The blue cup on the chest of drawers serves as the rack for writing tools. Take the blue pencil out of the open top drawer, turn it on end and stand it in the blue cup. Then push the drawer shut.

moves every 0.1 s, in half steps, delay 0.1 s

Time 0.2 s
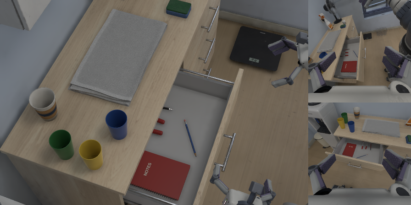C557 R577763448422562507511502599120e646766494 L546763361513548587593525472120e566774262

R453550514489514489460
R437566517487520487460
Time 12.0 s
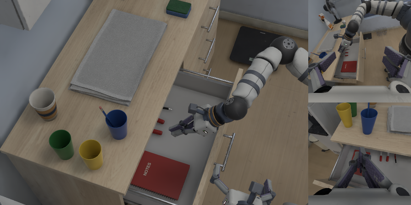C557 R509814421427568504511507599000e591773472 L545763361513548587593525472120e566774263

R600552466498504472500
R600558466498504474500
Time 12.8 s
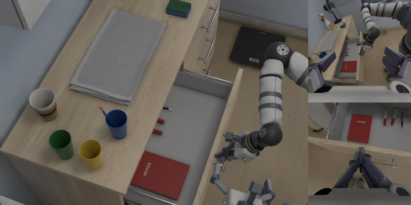C557 R548843409446584509520502598000e587780469 L546763361513548587593525472120e566774263

R536580497510506499500e474550470
R520562500508504501500
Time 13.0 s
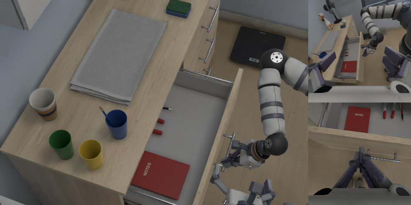C557 R552852409447584514522498597000e584785466 L545763361513548587593525472120e565774263

R508532503
R504516502
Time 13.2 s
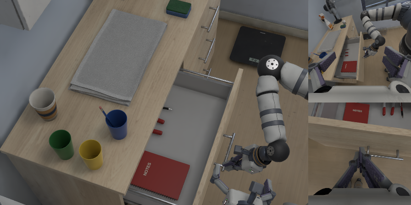C557 R553855409446583516523497597000e583787465 L546763361513548587593525472120e566773262

hold
hold
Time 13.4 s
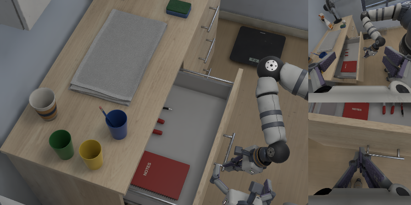C557 R553856409446583516523497597000e583788464 L546763361513548587593525472120e566774262

hold
R481500508
R461498513
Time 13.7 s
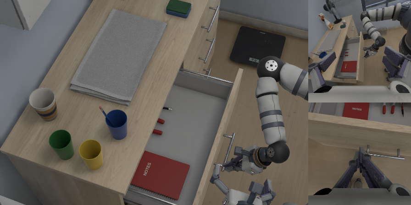C557 R553856409446583516523497597000e583788465 L546763361513548587593525472120e566774262

R447498520500500502500e509496513
R442498523500498506500e509500515
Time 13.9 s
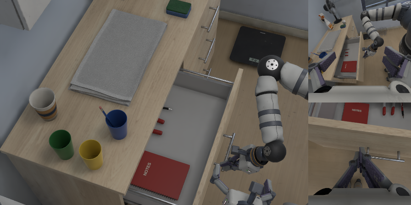C557 R548856411446583516523497597000e584787466 L545763361513548587593525472120e566774262

R426500530499498508500e511502517
R403500538499496514500e514502519
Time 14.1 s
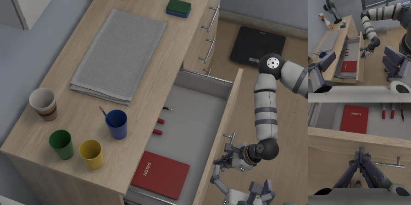C557 R543856413445582515523497597000e585787468 L546763361513548587593525472120e565774263

R389500543499496516500e511504513
R389500543499494516500e509508509
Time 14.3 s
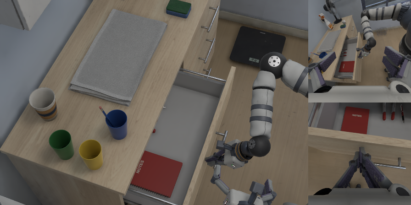C557 R535856416443581514522498598000e586787468 L546763361512548587593525473120e566774263

R391500543499494516500e504510506
R391498545497496516500e500512500
